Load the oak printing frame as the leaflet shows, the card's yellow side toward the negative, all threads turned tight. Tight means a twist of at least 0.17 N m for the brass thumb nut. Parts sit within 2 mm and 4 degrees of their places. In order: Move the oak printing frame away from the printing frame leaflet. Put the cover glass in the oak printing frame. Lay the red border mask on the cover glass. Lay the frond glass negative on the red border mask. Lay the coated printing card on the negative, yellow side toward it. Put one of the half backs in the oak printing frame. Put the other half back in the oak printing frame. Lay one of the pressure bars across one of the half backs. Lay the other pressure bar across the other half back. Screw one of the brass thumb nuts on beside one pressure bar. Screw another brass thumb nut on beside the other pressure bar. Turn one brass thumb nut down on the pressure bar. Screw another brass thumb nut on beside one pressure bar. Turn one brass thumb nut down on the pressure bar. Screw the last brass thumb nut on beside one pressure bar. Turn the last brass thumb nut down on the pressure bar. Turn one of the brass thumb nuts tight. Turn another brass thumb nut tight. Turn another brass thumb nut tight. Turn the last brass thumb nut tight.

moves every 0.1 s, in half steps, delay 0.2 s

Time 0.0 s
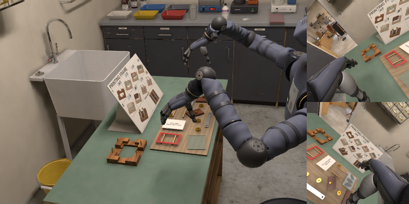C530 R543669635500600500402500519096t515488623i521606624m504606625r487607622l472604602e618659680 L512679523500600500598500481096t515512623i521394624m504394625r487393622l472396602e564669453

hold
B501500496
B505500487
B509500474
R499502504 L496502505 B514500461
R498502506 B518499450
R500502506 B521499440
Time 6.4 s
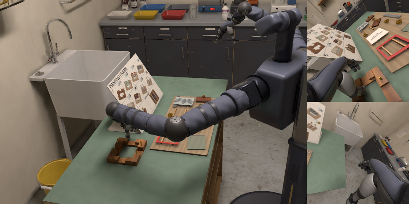C530 R592669707500600500434500576096t515488623i521606624m504606625r487607622l472604602e679660696 L456725571500600500474500404052t515487624i524420626m506420625r491460566l478460559e508675501

L498542499
L498536499
L500532500
L502528501
L502524501
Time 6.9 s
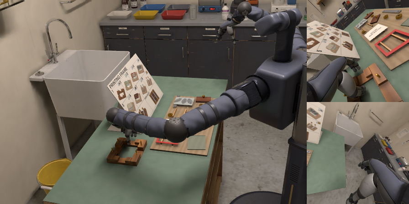C530 R592669707500600500434500576096t515488623i521606624m504606625r487607622l472604602e679660696 L455733571500600500474500404052t515487624i524420626m506420625r491460566l478460559e508677502

L500518500
L500510500
L500504500
hold
Lm501500500
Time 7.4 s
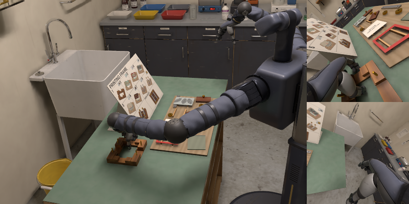C530 R592669707500600500434500576096t515488623i521606624m504606625r487607622l472604602e679660696 L455738571500600500474500404052t515487624i524420626m506420625r491460566l478460559e508678503

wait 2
L500502500t500495500i500505500m500505500
L500500500
Li500505500m500505500
Lt500496500i500506500m500505500
L501500498t500496500i500506500m500505500
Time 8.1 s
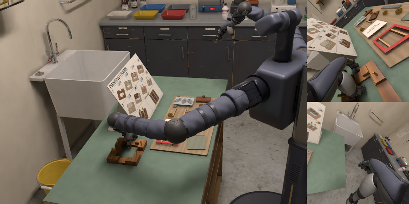C530 R592669707500600500434500576096t515488623i521606624m504606625r487607622l472604602e679660696 L455738571500600500473500404045t515484624i524423626m507424625r491460566l478460559e508678503

Lt500496500i500506500m500505500
Lt500496500i500506500m500505500
Lt500496500i500502500m499500500
Lt500495500m500499500
Lt500495500
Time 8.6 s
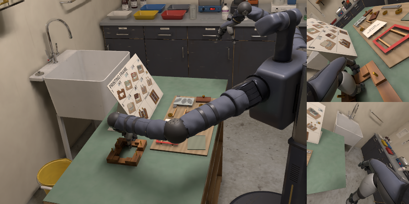C530 R592669707500600500434500576096t515488623i521606624m504606625r487607622l472604602e679660696 L455738571500600500473500404033t515478624i524431626m507431626r491460566l478460559e508678503

L500500500t500490498i499508498m500506498r499500499
Lt502480494i498515496m499512496r500500497l500500498
Lt503471489i497519494m499516494r500500497l501500497
Lr500500497
Lt503470489i498518494m500514495r500500497l501499498
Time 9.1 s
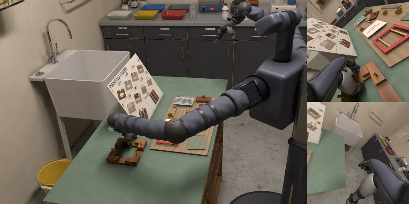C530 R592669707500600500434500576096t515488623i521606624m504606625r487607622l472604602e679660696 L455738571500600500474500404028t515475624i524433625m506432625r490460564l478460558e508678503

Lr500500497l500500498
Lr500500497l500500498
L500496500
L500482500r500499497l500499498
L500466500
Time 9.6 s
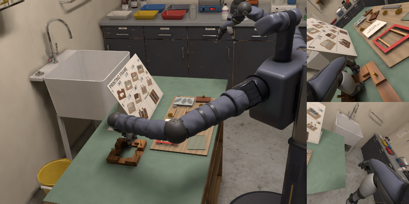C530 R592669707500600500434500576096t515488623i521606624m504606625r487607622l472604602e679660696 L455738571500600500474500404027t515475624i524433625m507433625r490460560l479460554e508678503

L503456497
L508452494i498517495r499499499l500499498
L521456483
L534468468
L549484451r500499499
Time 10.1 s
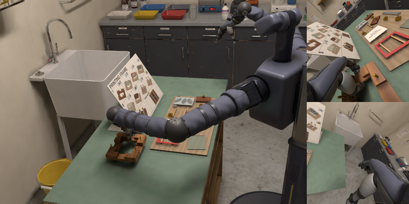C530 R592669707500600500434500576096t515488623i521606624m504606625r487607622l472604602e679660696 L456729570500600501474501404027t515475624i524434625m507433625r490459557l478459552e508676501

L560494442
L565498439
L567498440
L565500439
L559502444498500499500e553458461
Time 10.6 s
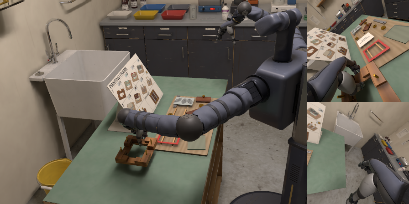C530 R592669707500600500434500576096t515488623i521606624m504606625r487607622l472604602e679660696 L471726556500600501474501404027t515475624i525434625m507433625r490458556l478458551e519664486

L547512457e542476470
L531522471
L515532483
L506536493
L500532500t504469489r500499500
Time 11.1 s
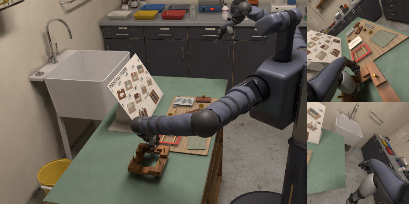C530 R592669707500600500434500576096t515488623i521606624m504606625r487607622l472604602e679659696 L483730544500600501474501404027t515476624i525434625m507433625r490458556l478458551e531654477

L500526500
L502518501
L502510501
L500506500
L500502500
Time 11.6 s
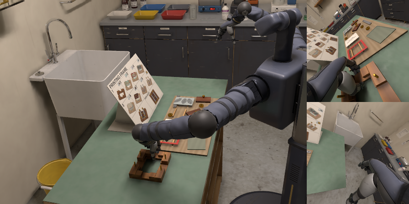C530 R592669707500600500434500576096t515488623i521606624m504606625r487607622l472604602e679659696 L484738544500600500474500404027t515475624i525434625m507433625r490457556l478458551e529655477

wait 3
Lt502484496i498509498m499507498
L500500500t501500500i500501500m500501500
Lt500501500i500499500m500499500
Lt500502500i500497500m500497500
Lt500503500i500496500m500496500
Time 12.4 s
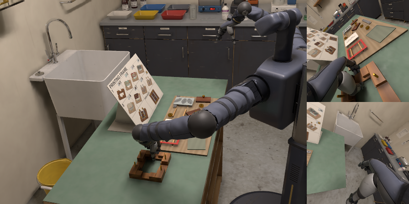C530 R592669707500600500434500576096t515488623i521606624m504606625r487607622l472604602e679659696 L483738544500600500474500404029t515477624i524433626m507432625r490457556l478458551e529656478

Lt500507500i500493500m500493500r500501502l500501501
Lt500509500i500490500m500491500r500502504l501503503
Lt500506500r500501503l501502505
Lt500502500i499496500r500501506l500501503
Ll500500502
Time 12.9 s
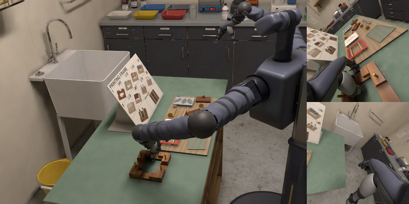C530 R592669707500600500434500576096t515488623i521606624m504606625r487607622l472604602e679659696 L483738544500600500474500404045t515484625i525424626m507424625r490458558l478460552e529656478

L500490500r500501505l500500502
L502474501r500500502
L502454501r500500502l500500502
L501436498r500500501
L500434500l501500502
